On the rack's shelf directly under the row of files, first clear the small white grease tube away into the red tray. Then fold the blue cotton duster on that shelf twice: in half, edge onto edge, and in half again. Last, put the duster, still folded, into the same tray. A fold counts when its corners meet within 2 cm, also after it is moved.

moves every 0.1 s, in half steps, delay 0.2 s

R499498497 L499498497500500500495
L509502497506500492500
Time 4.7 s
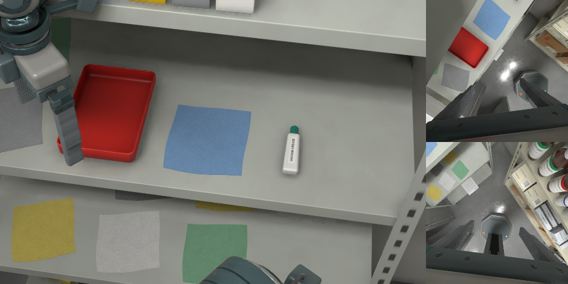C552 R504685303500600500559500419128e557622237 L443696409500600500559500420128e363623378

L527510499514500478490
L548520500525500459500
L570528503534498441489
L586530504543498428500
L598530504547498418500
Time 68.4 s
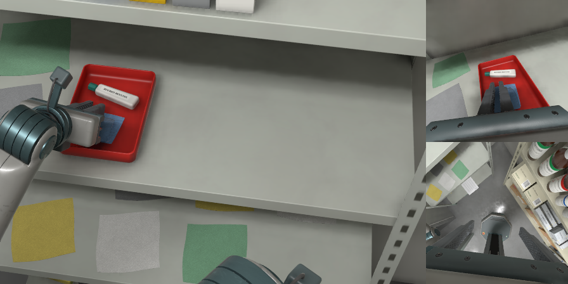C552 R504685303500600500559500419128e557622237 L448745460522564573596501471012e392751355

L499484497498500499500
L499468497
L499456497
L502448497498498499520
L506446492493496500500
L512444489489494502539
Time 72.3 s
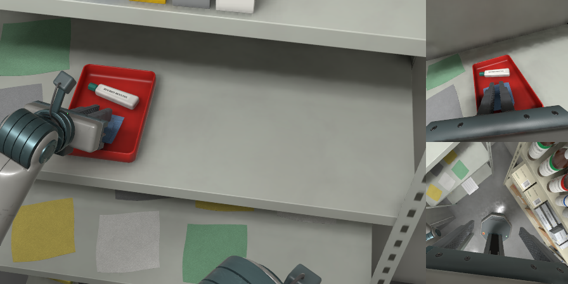C552 R504685303500600500559500419128e557622237 L451745458526564572594500466013e392752354

L499472497
L499470497498498499513
L499464497494496501500
L502456497492492502531
L504442498487488506500
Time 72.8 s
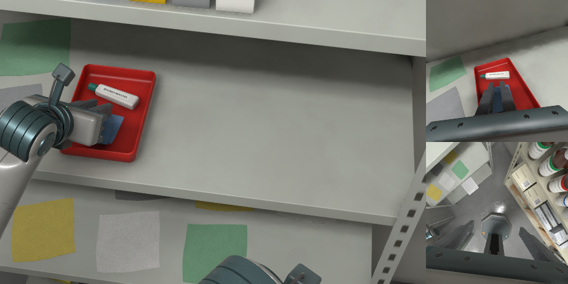C552 R504685303500600500559500419128e557622237 L451741458526564572594500466018e393750356

L505430496482484505511
L502432497482484505500
L501442496485486505500
L501462496491490503500
hold
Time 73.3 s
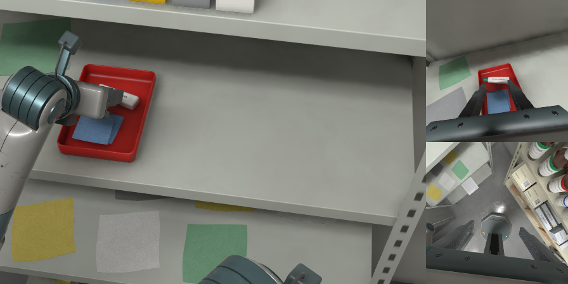C552 R504685303500600500559500419128e557622237 L452730458518572567597499474060e400742365

hold
hold
hold
L499514497500496500477
L497532498503494499460
L495548497503490499464
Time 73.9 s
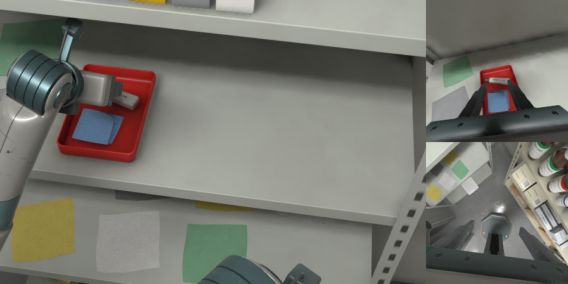C552 R503685303500600500559500419128e557622237 L452727458515574565597500478060e404738369

L495552497506488499486
L495548497
L497542498504492501500
L498534496
L499528497
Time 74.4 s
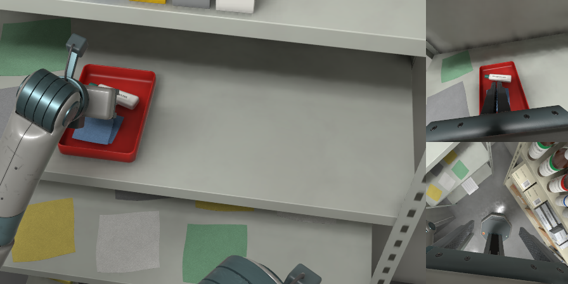C552 R504685303500600500559500419128e557622237 L451735458511573567599500484003e403743364

L499524497
L499524497
L498524496
L499522497
L504514498501500498500
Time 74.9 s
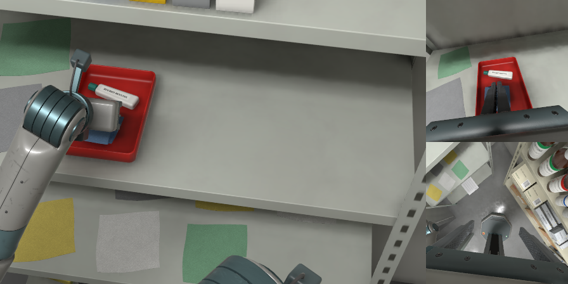C552 R504685303500600500559500419128e557622237 L451741458510572568599500486003e402746361

L507506497
L509502497
L511500498
L513498499
L510498499
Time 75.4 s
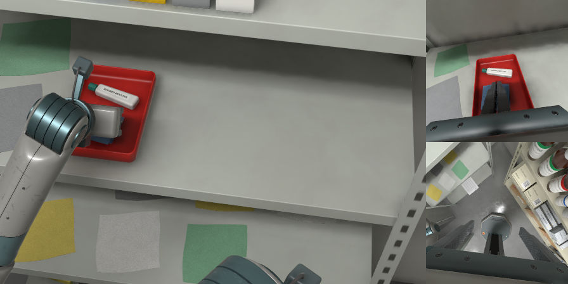C552 R504685303500600500559500419128e557622237 L452745458510572569599500486003e402748359

L508496498
hold
hold
hold
hold
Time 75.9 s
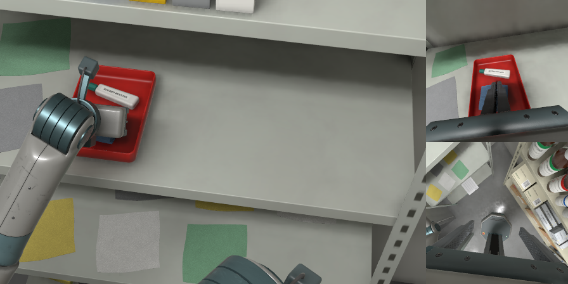C552 R504685303500600500559500419128e557622237 L454745458510572569599500486003e404747360

L499490497
L501484498
L501480498
L502478497
L502478497
L502476497500500500509
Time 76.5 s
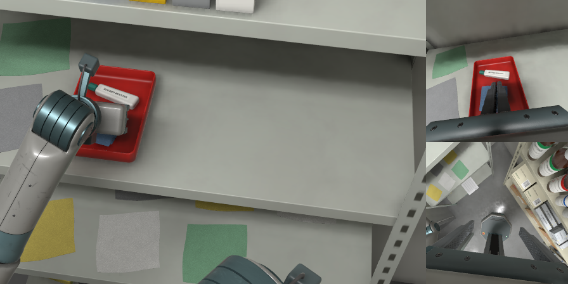C552 R504685303500600500559500419128e557622237 L454743458510572569599500486003e404747360

L502472494
L502466489500500500522
L501456484
L503446478500500500515
L501442477
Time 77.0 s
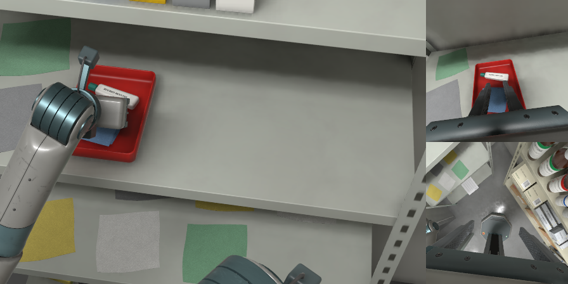C552 R504685303500600500559500419128e557622237 L455738458510572569599500486034e405745362

L501448477
L499462483
hold
hold
hold
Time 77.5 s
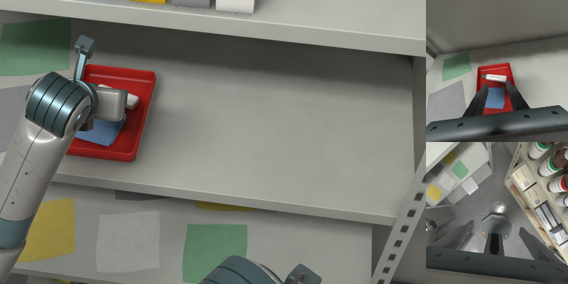C552 R504685303500600500559500419128e557622237 L455729454510572569599500486049e408742365

L499496497
hold
L501496496502500501506
L503494481504498501500
L508490462507498500515
L516484439510500499500
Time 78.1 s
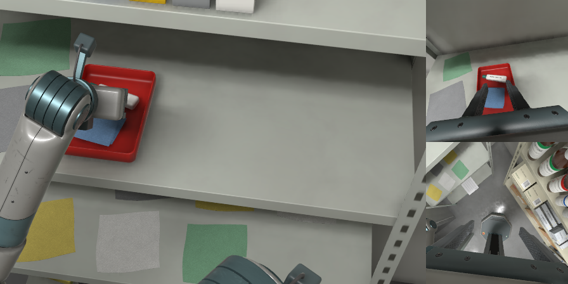C552 R504685303500600500559500419128e557622237 L455729454510572569599500486056e408742365

L524480420514500497512e502528472
L528476403516500498500e503532466
L528474396517500497508
L527474401517500497500
L525478411514500497504
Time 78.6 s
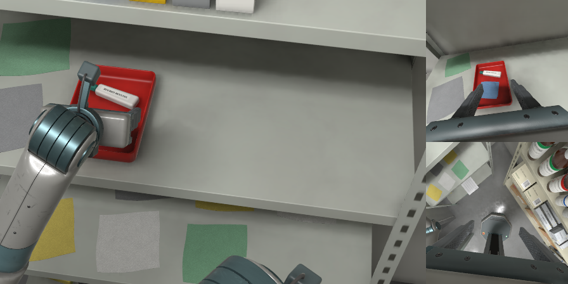C552 R504685303500600500559500419128e557622237 L459726441510566574599500486086e408746361

L518482428513500499500
L514488447
L508492467
hold
L501496491
